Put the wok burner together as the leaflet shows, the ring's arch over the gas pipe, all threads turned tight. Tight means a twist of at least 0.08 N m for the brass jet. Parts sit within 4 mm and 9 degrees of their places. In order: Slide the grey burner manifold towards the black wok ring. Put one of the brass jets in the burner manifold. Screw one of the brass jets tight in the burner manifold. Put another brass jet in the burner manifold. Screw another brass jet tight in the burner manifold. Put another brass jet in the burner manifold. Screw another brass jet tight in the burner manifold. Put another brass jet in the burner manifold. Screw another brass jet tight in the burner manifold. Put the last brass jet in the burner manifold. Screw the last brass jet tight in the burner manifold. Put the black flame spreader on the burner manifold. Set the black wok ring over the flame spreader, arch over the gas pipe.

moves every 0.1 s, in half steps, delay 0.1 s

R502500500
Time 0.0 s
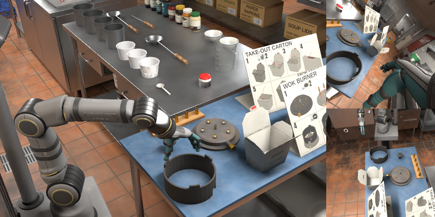C533 R503685472500600500591500542081t513490603i520589604m505590605e403646468

hold
Ri501500500
Rm501500500
Ri502500500m502500500
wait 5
R502494500
R502480500e500482500
R502462500e500464500
R502448500e500448500
R502448500e500442500
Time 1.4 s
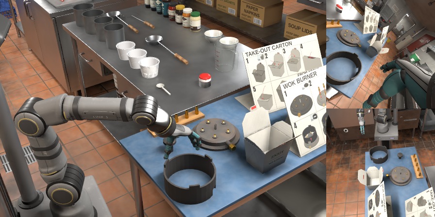C533 R503684472500600500591500542081t513490603i520589604m505590605e404645468

R502458500e500452500
hold
hold
hold
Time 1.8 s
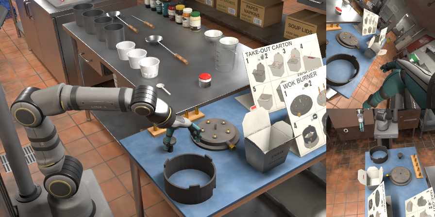C533 R503676472500600500591500542081t513490603i520589604m505590605e403637468

hold
hold
B505504503
B516512509
B529522516
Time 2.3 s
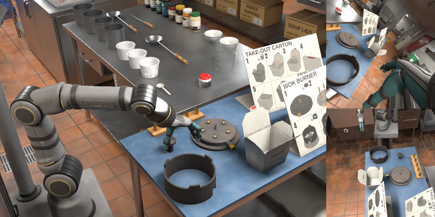C533 R503675472500600500591500542081t513490603i520589604m505590605e404636469

B539531522
R504500507 B545536525
B547537526
B544534525
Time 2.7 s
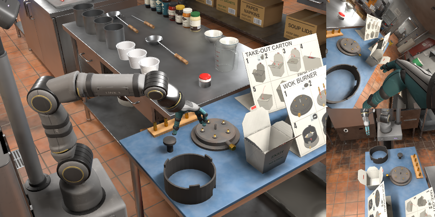C533 R511675494500600500588500547081t513490603i520589604m505590605e411636485

B536529521
B525520514
B512509507
hold
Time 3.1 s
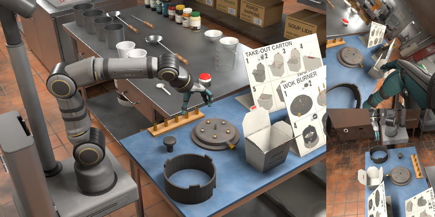C533 R517675518500600500585500552081t513490603i520589604m505590605e418636502

hold
hold
hold
hold
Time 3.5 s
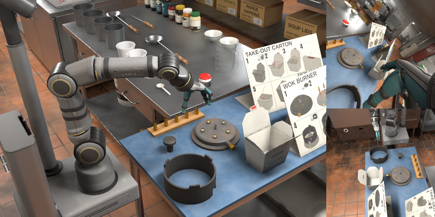C533 R517675518500600500585500553081t513490603i520589604m505590605e419636503

hold
R506506509t500502501i500495501m500497500
R513516522502498500500t500504501i500492501m500495500
R525534550502494498500t500505501m500495500
R539554580503488495500t500505501i500495500m500495500
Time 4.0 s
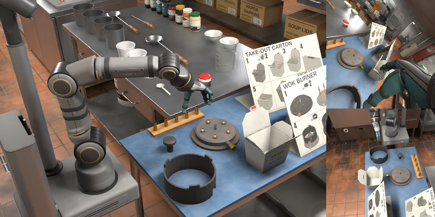C533 R517676519500600500585500553081t513491604i520584605m505587605e419636503

R554574609505484493500i500495500m500495500
R564588630505482493500t500503500i500495500m500495500
R571596642507482492500t500503500i500495500m500495500
R572600648506480491500i500495500m500495500
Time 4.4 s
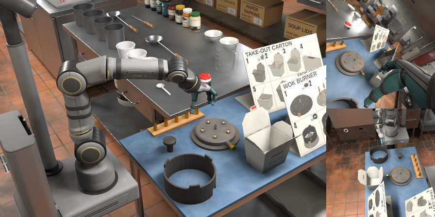C533 R524685533502600502581497559071t513496605i520577605m505581605e426636504

R573602650508480490500t500502499i500495500m500495500
R573604650508480490500t500503500i500495500m500495500
R573604650508480490500t500504500i500495500m500495500
R573604650509480492500t500505500i500495500m500495500
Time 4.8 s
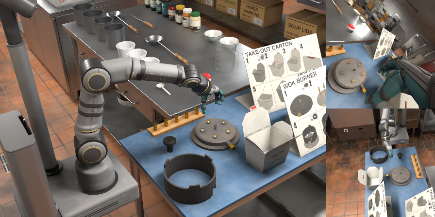C533 R535700555506600505574492566062t513499605i520572605m505575605e443638510

R573602650509480492500i500495500m500495500
R573602650509480492500t500504500i500495500m500495500
R573602650510480492500t500504500i500495500m500495500
R570600647510482492500t500505500i500495500m500495500
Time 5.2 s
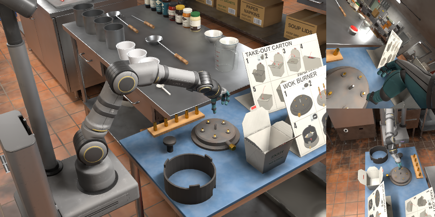C533 R546716578508599510567487574051t513504605i520566605m505570605e461647519

R565590631510484492500i500495500m500495500
R554578611509486492500t500505500i500495500m500495500
R540556582t500505500i500495500m500495500
R526538554505492495500t500505500i500495500m500495500
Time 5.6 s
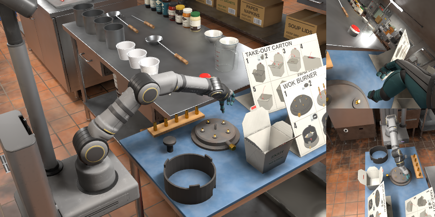C533 R556730599510598515559482579040t513509605i520560605m505564605e476664530

R514518530t500505500i500495500m500495500
Rt500505500i500495500m500495500
Rt500505500i500495500m500495500
Rt500505500i500495500m500495500
